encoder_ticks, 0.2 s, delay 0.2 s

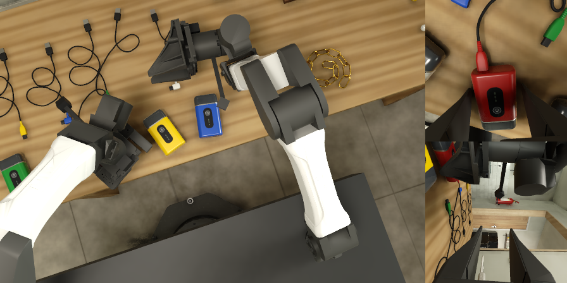R joints 6 60 101 -81 12 102, 489 -78 902, 10 99 4, 4 -4 100, 41. L joints 38 37 97 46 89 -111, 406 76 795, -2 -1 -100, 51 -86 0, 75. Camera 229 -124 1670, 12 -3 -99, -31 -95 -1
2118,2729,3195,1130,2182,3212,41,2482,2473,3156,2567,3059,787,75

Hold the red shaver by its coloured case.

2118,2728,3195,1130,2182,3212,41,2482,2472,3154,2567,3059,787,75
